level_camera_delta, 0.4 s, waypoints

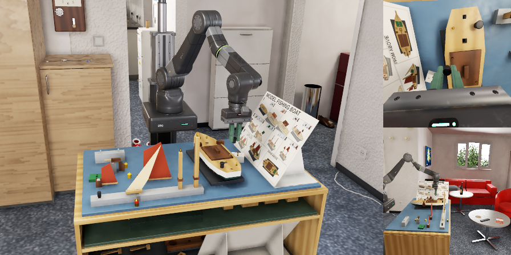R 183 545 1338, -1 100 1, -95 0 -30, 16. Base. Camera 713, 1 35 94, 100 -3 0

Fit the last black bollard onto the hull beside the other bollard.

R504525420499499500484 B500500500
